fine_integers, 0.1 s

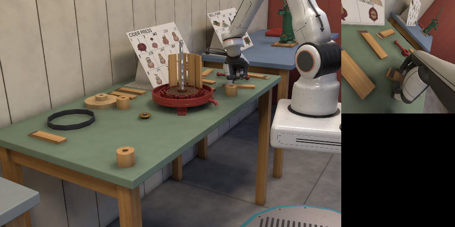R 429 -436 757, 0 -3 -100, 6 -100 3, 15, tips 24 40 154, 25 92 155, 9 62 95, -14 58 84, -30 57 76. Base. Camera 92 1375 1302, 32 -89 -34, -95 -32 -3
42893,-43631,75654,31150,932,1,1531,2350,4022,15350,2453,9182,15530,920,6183,9462,-1372,5787,8438,-3005,5737,7640,0,0,0

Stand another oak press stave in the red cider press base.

42930,-43581,76415,31146,929,-19,43,2555,5498,14837,2642,7898,14998,920,6232,9074,-1373,5874,8103,-3002,5831,7348,25,-3,-1
